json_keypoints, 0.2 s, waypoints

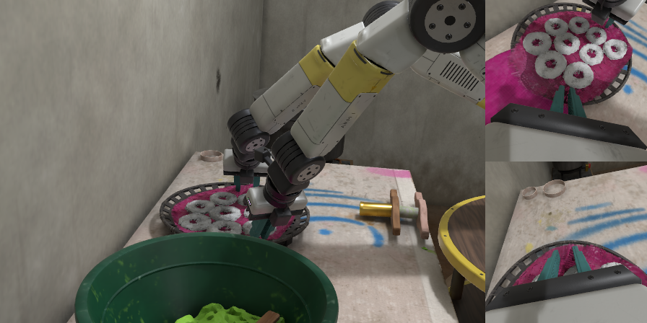R 717 -276 50, 8 -66 -75, -99 -12 0, 32. L 650 -10 54, 28 -48 -83, -87 -50 -1, 11. Camera 534 1082 600, 13 -93 -33, -99 -16 4
{"right": {"points": [707.2, -196.4, 139.6, 742.5, -272.4, 49.9, 691.4, -278.8, 50.0]}, "left": {"points": [616.7, 46.9, 154.1, 636.9, -18.0, 54.0, 663.9, -2.5, 54.3]}}

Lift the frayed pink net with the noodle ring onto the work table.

{"right": {"points": [705.7, -197.7, 133.6, 736.2, -273.5, 43.2, 694.9, -278.6, 43.2]}, "left": {"points": [613.6, 49.4, 147.3, 634.9, -12.9, 46.1, 657.3, 0.2, 46.1]}}
